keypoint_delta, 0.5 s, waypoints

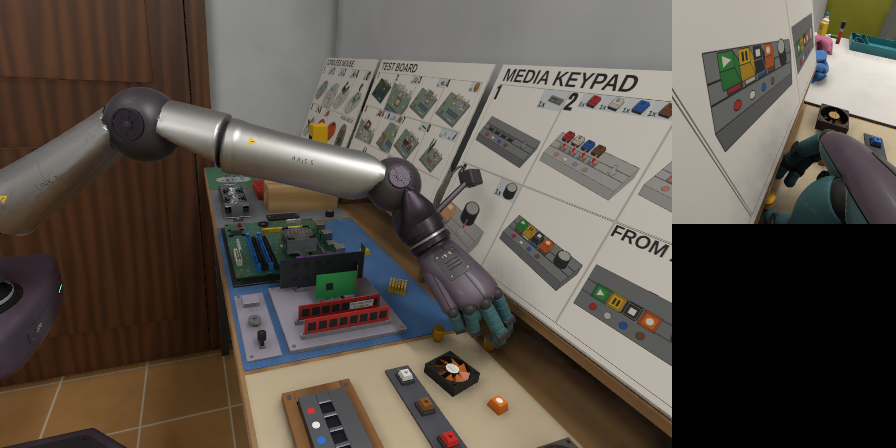R 233 329 458, 45 88 16, 34 0 -94, 30, tips 15 24 124, 23 69 126, 6 69 125, -10 40 66, -21 39 60. Base. Camera 372, 2 38 92, 100 -6 0

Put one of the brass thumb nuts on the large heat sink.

R512526505498501502501501494t500500500m500500500r500500500l500500500 B500500500
